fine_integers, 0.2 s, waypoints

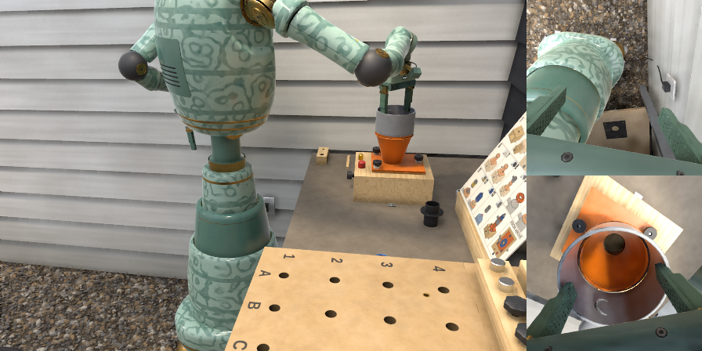R 437 -331 994, 0 1 -100, -100 1 0, 94. L 44 266 816, 6 -10 -99, 91 40 1, 110. Base. Camera -688 -1310 1395, 49 78 -39, 84 -55 -4
43740,-33146,99393,-22043,22313,89,9438,4378,26626,81580,16577,25438,-794,11000,0,0,0

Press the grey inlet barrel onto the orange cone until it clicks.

43630,-33077,98534,-22074,22343,102,10179,4401,26626,81584,16579,25439,-792,11000,-24,-16,-5
